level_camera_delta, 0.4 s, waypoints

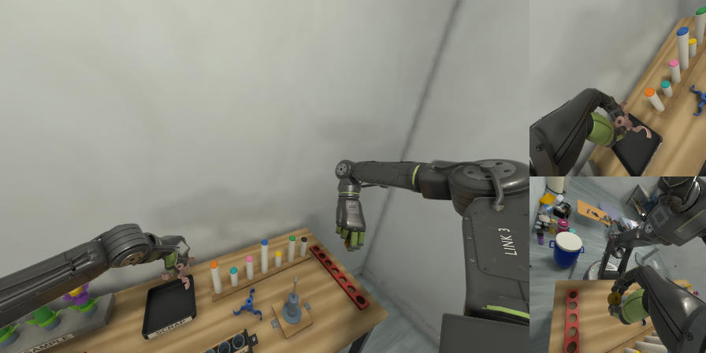R 269 426 410, 2 100 0, -19 0 -98, 22, tips 14 29 124, 24 65 125, 7 66 125, -10 43 56, -22 42 51. L -256 470 356, 0 100 -1, -4 -1 -100, 15, tips 15 -32 124, 23 -62 125, 6 -61 125, -10 -43 56, -22 -42 50. Base. Camera 669, 0 44 90, 100 0 0

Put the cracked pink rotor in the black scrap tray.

R500500500500499500486t502520493i498490497m500490496r500499500l501500500 L444572505501482500485t500488497i499505499m499506498r500500500l501501500 B500500500
